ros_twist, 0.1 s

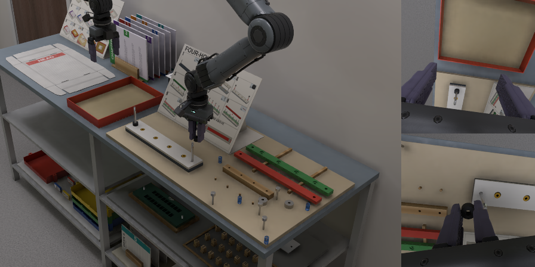R 21 -274 168, 0 0 -100, -30 95 0, 21. L 40 291 266, 0 0 -100, 100 0 0, 94. Base. Camera -1023 -1422 1145, 58 62 -53, 74 -67 2

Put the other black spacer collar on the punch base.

right_twist: {linear: {x: 0.035, y: 0.113, z: -0.055}, angular: {x: 0.00, y: 0.00, z: 0.00}}
right_gripper: {position: 0.000}
left_twist: {linear: {x: 0.000, y: 0.000, z: 0.000}, angular: {x: 0.00, y: 0.00, z: 0.00}}
left_gripper: {position: 0.094}
cmd_vel: {linear: {x: 0.000, y: 0.000}, angular: {z: 0.00}}
